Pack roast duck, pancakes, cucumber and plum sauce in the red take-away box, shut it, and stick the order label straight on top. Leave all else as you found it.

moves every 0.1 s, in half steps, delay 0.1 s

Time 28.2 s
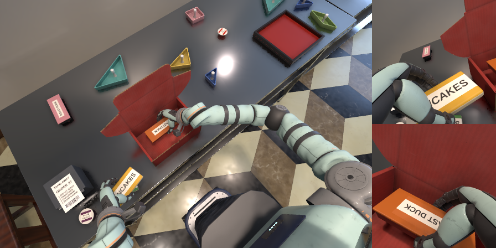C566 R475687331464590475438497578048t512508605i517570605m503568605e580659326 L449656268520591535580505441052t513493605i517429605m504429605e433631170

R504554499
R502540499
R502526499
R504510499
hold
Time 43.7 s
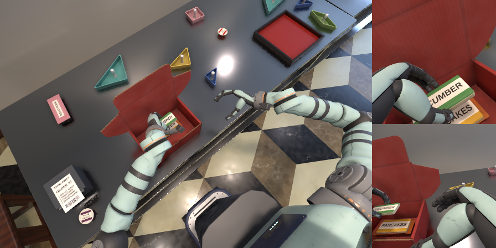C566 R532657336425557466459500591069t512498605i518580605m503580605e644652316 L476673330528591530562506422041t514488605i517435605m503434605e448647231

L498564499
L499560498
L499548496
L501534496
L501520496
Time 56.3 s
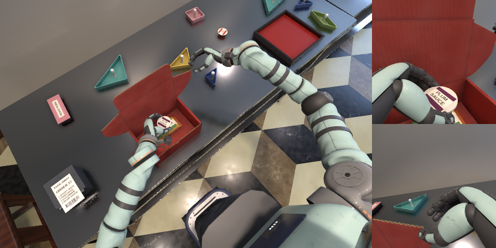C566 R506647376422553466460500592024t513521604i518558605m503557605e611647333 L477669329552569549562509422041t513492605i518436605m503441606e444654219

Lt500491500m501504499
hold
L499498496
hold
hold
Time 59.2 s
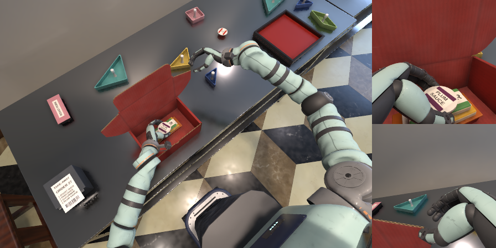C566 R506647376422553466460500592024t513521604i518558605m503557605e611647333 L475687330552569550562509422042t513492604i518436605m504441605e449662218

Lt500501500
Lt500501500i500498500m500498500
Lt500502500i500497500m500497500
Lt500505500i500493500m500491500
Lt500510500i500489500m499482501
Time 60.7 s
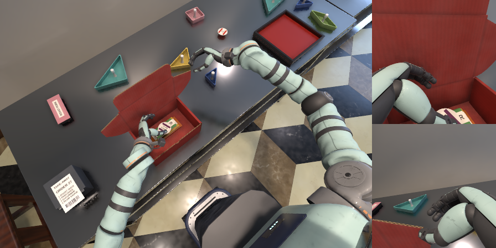C566 R506647376422553466460500592024t513521604i518558605m503557605e611647333 L470670326552568551564508424066t513500604i518422605m503421605e443654216

L427464433505490491500
L425466434505490491500
L426468437504490493500
L428468437502492492500
L425466440503490490500
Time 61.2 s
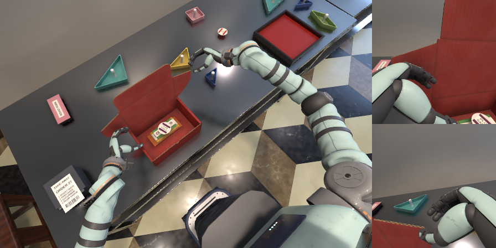C566 R506647376422553466460500592024t513521604i518558605m503557605e611647333 L449660309552562559572506430066t513500604i518422605m503421605e435647196

L421462454505488491500
L420460474505488491500
L430462506505490491500
L444466532505490491500
L462474540502492494500
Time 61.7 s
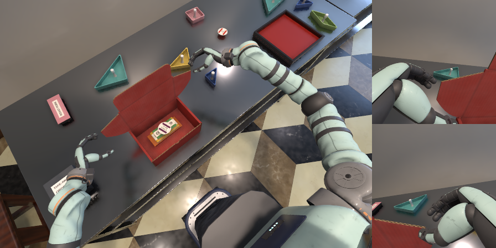C566 R506647375422553466460500592024t513521604i518558605m503557605e611647333 L429650304551555566578501438066t513500604i518422605m503421605e431637186

L479482532501494498500
L491490516
hold
hold
hold
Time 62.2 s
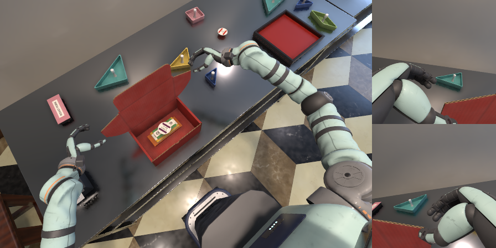C566 R506647376422553466460500592024t513521604i518558605m503557605e611647333 L424648310550554568581500441066t513500604i518422605m503421605e431636193

hold
hold
L504498501
R502498499
hold
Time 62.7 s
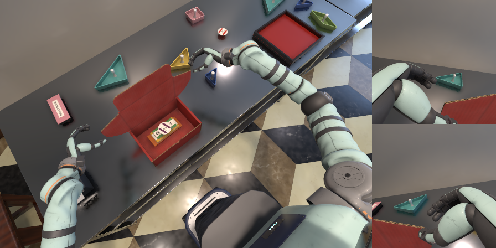C566 R506648376422553466460500592024t513521604i518558605m503557605e611648333 L424648310550554568581500441066t513500604i518422605m503421605e431637193

hold
hold
R491506487 L512506507t500494500i500506500m500506500
R479514478 L524516517t500488500i500511500m500511500
R475518477 L530518518501500498500t500488500i500512500m500512500
R477518479 L528518518t500488500i500512500m500512500
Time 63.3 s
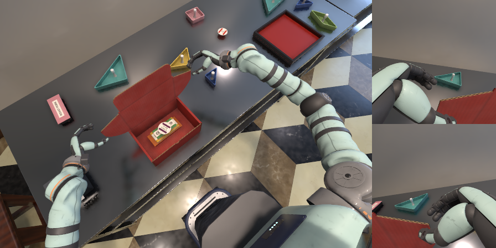C566 R504649373422553466460500592024t513521604i518558605m503557605e610649333 L427650312550554568581500441056t513495605i518427605m503426605e432638195

R477516477 L526516517t500489500i500511500m500512500
R480514480 L521514514t500491500i500505500m500505500
R491506487500498500500 L513508506t500497500i500504500m500505500
L506500500t500497500i500502500
Lt500498499i500504499
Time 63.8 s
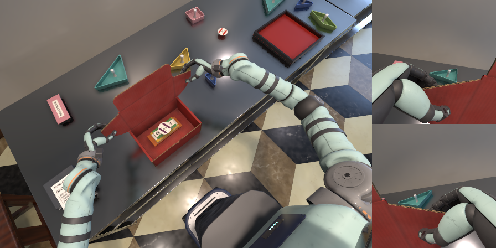C566 R498654369422553465460500591024t513521604i518558605m503557605e606652332 L432654316550553568581499441028t513481605i518440605m503440605e433642199

Lt500499500i500501500
R501498498 L501496498t500499500
hold
Rt500505500i500494500m500495500 Lt500496500i500505500m500505500
Lt500495500
Rt500505500i500494500m500495500 Li500505500m500505500
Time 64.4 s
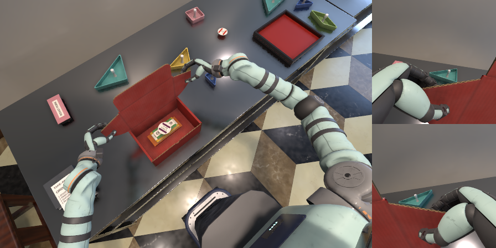C566 R498654369423553465459501591022t513522604i518557606m503557605e606652332 L433654316550553568581499441023t513478604i518443605m503443605e433642199

Rt500504500i500494500m500495500 Lt500496500i500505500m500505500
Rt500504500i500494500m500495500 Lt500496500i500505500m500505500
Rt500504500i500494500m500495500 Lt500496500i500506500m500505500
Rt500505500i500493500m500495500 Lt500496500i500506500m500505500
Rt500505500i500494500m500495500 Lt500496500i500506500m500505500
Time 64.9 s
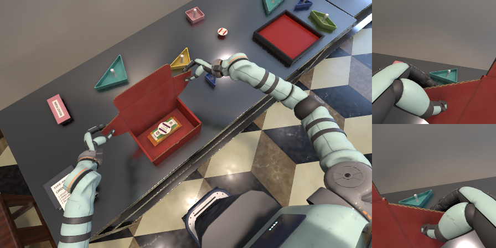C566 R498654369423553465459501591007t513529605i518547606m503549605e606652332 L432654316550553568581499441008t513472604i518451606m503451605e433642199

Rt500505500m500495500 Lt500496500i500505500m500505500
Rt500503499i500496499m500498499 Lt500495500m500501500
Rt501512496i499492497m500497498 Lt500496498i500504498m500502498
Rt502519491i498487494m501494496 Lt501488495i499509496m500505497
Rt503521490i498485493m501493496 Lt502481491i498513493m501508495
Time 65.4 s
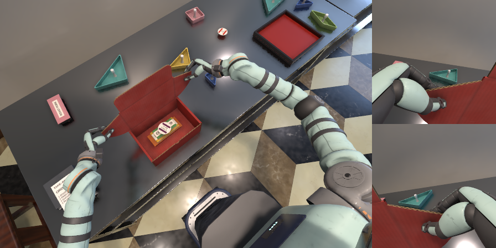C566 R498654369423553465459500591000t513532605i518543606m503545606e606652332 L432654316550553568581500441001t513469605i518457606m503454606e433642199

Rt503522490i499485493m501492496 Lt502480491i498513494m501508496
R505498495500504500500t503521491 L505496495500496500500
R507496488502510501500 L511496490500490500500t502480491
R511496482502516501500t503521491 L516496486502484501500e502512492
R510496480500518500500 L519496484502482501500
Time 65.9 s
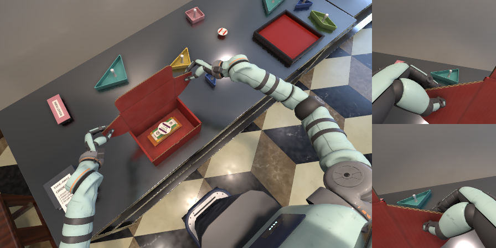C566 R498654368421553468463500593000t512533604i518542605m504545605e607653331 L433654316548553570583499444000t513468604i523459605m504455605e434643198

R508496477500518500500 L520496487500482500500
R506496477500518500500 L522494489500482500500
R504498476500520500500 L523496492500482500500t504480491i494512494
R500496475500520500500 L524496494502482501500
R499498475499518502500 L526498497502480501500
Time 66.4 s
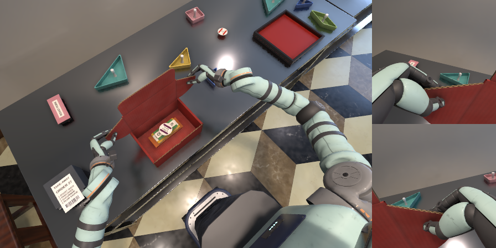C566 R501654364417554485482500598000t512534604i519542605m504545605e609659328 L437654312533553578592500461000t511466603i520458605m504454605e436650197

R497496474499518502500 L526498497500480500500t507482492m500509495
R495496474500518500500t505519492 L527498499500482500500
R493496473500518500500 L527498499500482500500
R492498475500518500500 L525498499500482500500
R494498476500518500500 L523500500500482500500
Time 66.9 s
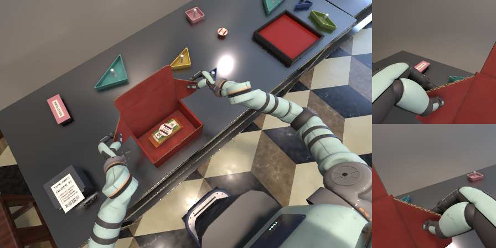C566 R501654360415553499498500600000t513533604i519543606m504544605e605664326 L441654311519553583597500477000t512466603i517456606m504456605e439655201

R494496478500518500500 L524500502500482500500t506482492i499516492m500507497
R493498480500518500500t503521490i497483492m500495498 L524500502500482500500
R493498480500518500500 L524500504500482500500e537536539
R491498479500518500500 L524500504500482500500e549546542
R491498479500518500500 L524500504500482500500m500504498e555548542
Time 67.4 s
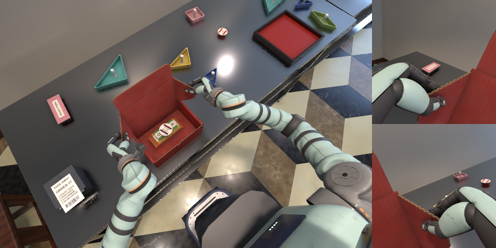C566 R500654355416553514516500599000t514533604i518543606m504542604e597669321 L446654311504553585600500495000t514467604i519456605m504457604e445663209

R492500477500518500500 L522500504500482500500e559544543
R492500477500518500500 L522500504498482499500e561540541
R489500478500518500500e454522469 L522500504498482499500e564536540
R489502478500518500500e449528459 L522502504500482500500e564530538
R490502477500516500500e447530451 L522502504500482500500e557524534
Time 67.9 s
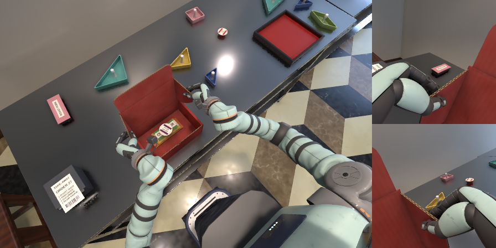C566 R499654351421553531536500593000t515533604i518544606m504542605e584676313 L450654312487553584599500515000t515468604i519456606m504458604e465676221

R493508471498516499500t501521491m500496498e455530444 L525508499500482500500
R501518465498516499500e469530444 L532518490500484500500
R508528461500510500500 L534528480500490500500t502480491
R514538462 L531538475
R515546467499498498500 L527544476499500498500
